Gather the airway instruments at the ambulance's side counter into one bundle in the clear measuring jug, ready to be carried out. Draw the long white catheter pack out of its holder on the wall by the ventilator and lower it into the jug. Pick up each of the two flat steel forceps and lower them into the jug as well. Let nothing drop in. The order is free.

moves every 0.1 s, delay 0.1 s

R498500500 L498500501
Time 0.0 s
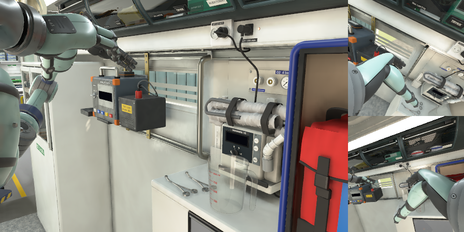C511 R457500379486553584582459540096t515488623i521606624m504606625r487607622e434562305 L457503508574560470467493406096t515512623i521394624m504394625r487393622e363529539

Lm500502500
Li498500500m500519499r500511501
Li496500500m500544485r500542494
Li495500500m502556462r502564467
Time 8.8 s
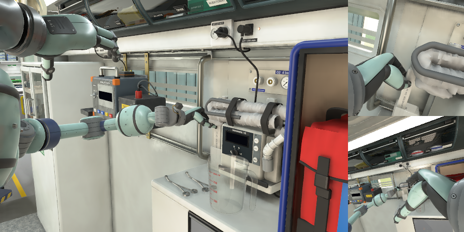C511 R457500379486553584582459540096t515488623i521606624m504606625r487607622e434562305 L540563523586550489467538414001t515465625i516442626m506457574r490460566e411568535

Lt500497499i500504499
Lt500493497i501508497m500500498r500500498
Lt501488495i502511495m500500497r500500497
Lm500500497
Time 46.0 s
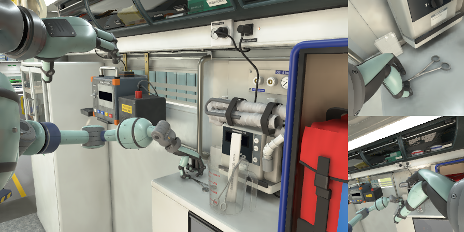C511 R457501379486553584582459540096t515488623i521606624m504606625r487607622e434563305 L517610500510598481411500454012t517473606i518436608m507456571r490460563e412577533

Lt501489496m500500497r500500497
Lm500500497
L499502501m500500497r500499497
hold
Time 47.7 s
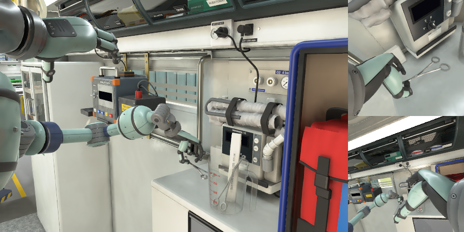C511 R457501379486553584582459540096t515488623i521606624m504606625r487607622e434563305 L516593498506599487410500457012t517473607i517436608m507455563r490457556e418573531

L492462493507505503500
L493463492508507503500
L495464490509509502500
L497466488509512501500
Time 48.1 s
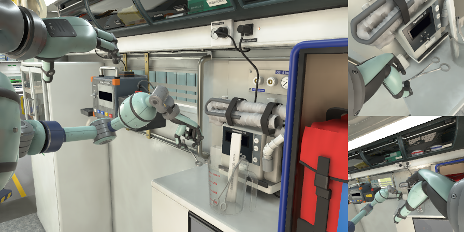C511 R457501379486553584582459540096t515488623i521606624m504606625r487607622e434563305 L513576495501600500406501465012t517473607i517436608m507455563r490457556e426568526

L499470486509514500500
L501474486509515500500
L501477486509516500500
L501477486509517499500e517487485
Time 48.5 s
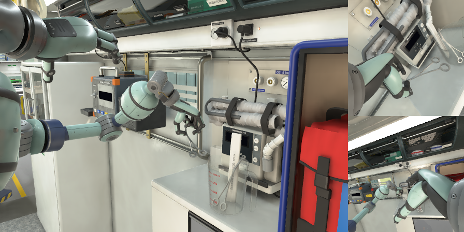C511 R457501379486553584582459540096t515488623i521606624m504606625r487607622e434563305 L513565491502599512402504483012t517473607i517436608m507455563r490457556e431564522

L502477486509516499500
L502477485509516499500
L501477485509516499500
L501478486509516499500
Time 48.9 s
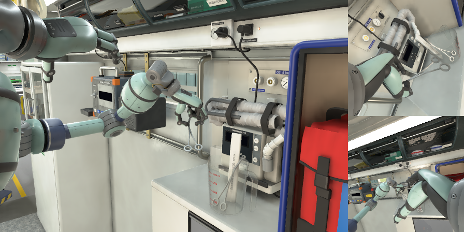C511 R457501379486553584582459540096t515488623i521606624m504606625r487607622e434563305 L515555485507597525400505508012t517473607i517436608m507455563r490457556e435559518

L501478486508516500500
L502478485508516500500
L504480484509516498500
L507483481509516497500
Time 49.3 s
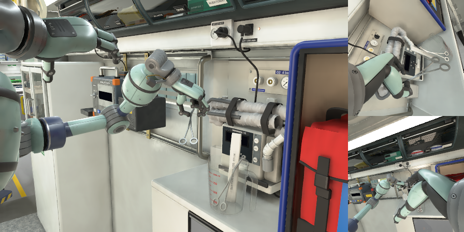C511 R457501379486553584582459540096t515488623i521606624m504606625r487607622e434563305 L516546479514593535405503532012t517473607i517436608m507455563r490457556e440553514

L511488479508516497500
L515492477508516496500
L519496474507516494500
L522499472507516493500
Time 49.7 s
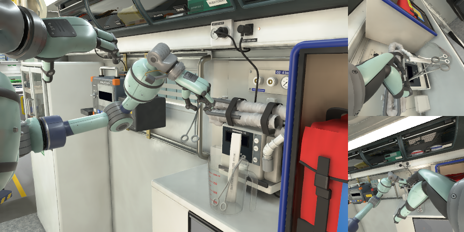C511 R457501379486553584582459540096t515488623i521606624m504606625r487607622e434563305 L522540471528587541416501554012t517473607i517436608m507455563r490457556e444550508

L523501472507516493500
L523501472507516493500
L522501474506515494500
L520501476506514494500
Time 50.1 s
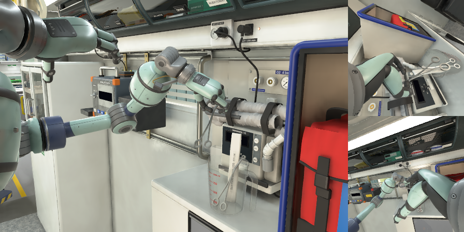C511 R457501379486553584582459540096t515488623i521606624m504606625r487607622e434563305 L535540457547578541433502574012t517473607i517436608m507455563r490457556e449551500

L516501480505512495500
L511500485504509496500
L505499492502505497500
L500499497500502499500
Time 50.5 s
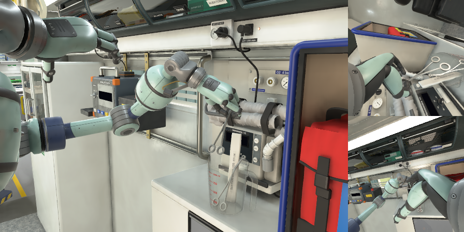C511 R457501379486553584582459540096t515488623i521606624m504606625r487607622e434563305 L542541450558572539444500583012t517473607i517436608m507455563r490457556e451551496

hold
hold
L498511500501500498500
L499525501502500496500
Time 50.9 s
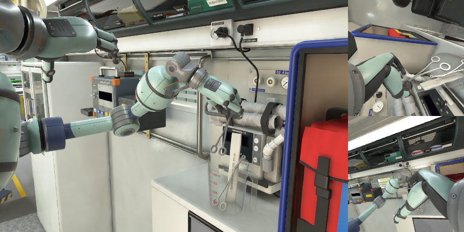C511 R457501379486553584582459540096t515488623i521606624m504606625r487607622e434563305 L543541449559572538446500584012t517473607i517436608m507455563r490457556e451552496

L500537502503500496500e498522506
L501541502503501495500
L500541501503501496500
L499538500502500497500
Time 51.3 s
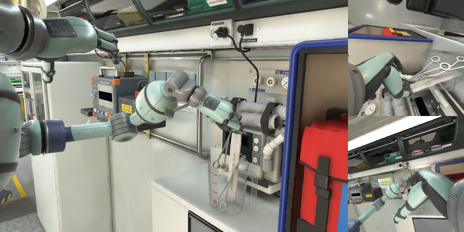C511 R457501379486553584582459540096t515488623i521606624m504606625r487607622e434563305 L544557450564565540447500584012t517473607i518436608m507455563r490457556e448563502

L499534500502500498500t500489495r500499499
L499532500
L498527501
R498499501 L498522501
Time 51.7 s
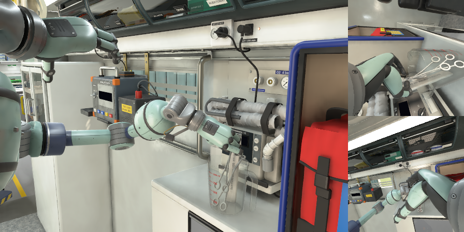C511 R457501379486553584582459540096t515488623i521606624m504606625r487607622e434563305 L544570450565563542446500584012t517473607i517436608m507455563r490457556e446569504

L498512500
L498503499
hold
hold
